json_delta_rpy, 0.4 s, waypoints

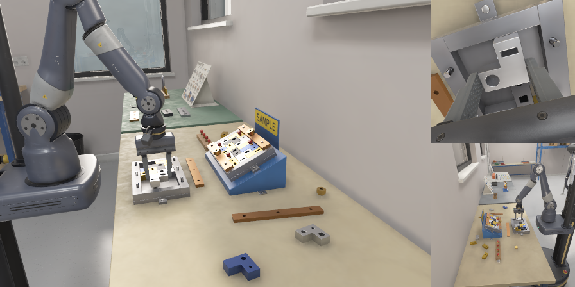R 361 -69 64, 1 1 -100, -100 0 -1, 55. Base. Camera 320 -981 457, 22 92 -32, 97 -25 -3

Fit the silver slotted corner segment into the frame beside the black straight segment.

{"arm": {"position": {"x": 0.9, "y": 1.1, "z": -0.9}, "grip": 0.41}}
